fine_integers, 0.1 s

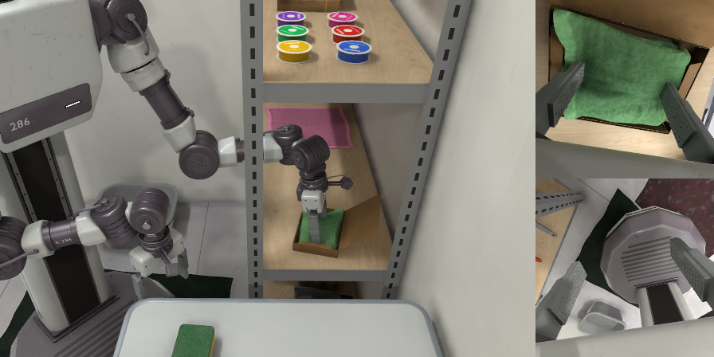R 309 69 29, 0 0 -100, 0 -100 0, 104. L 450 472 29, 15 8 -98, 46 -89 0, 92. Camera 963 -310 872, -53 60 -60, 74 67 1
30896,6941,2906,31398,-7,-28,10400,44960,47237,2888,-30017,-7361,-2623,9246

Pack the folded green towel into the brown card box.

30888,6931,2903,31406,-8,-13,10400,44887,47178,3850,-29986,-7494,-2601,9278
